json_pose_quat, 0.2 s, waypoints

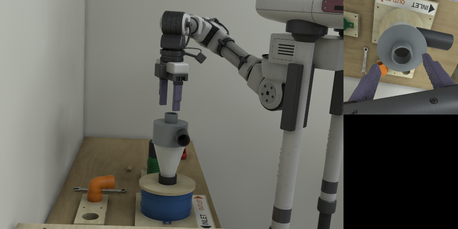R 436 279 335, 0 0 -100, -93 37 0, 70. Base. Camera -445 1317 613, 63 -75 -22, -76 -65 6
{"arm": {"position": [0.436, 0.279, 0.335], "rotation": [0.002, -0.562, 0.827, -0.001], "gripper": 0.070}, "base": [0.000, 0.000, 0.000]}

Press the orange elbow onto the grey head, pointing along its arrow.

{"arm": {"position": [0.461, 0.294, 0.339], "rotation": [0.002, -0.558, 0.830, -0.001]}}
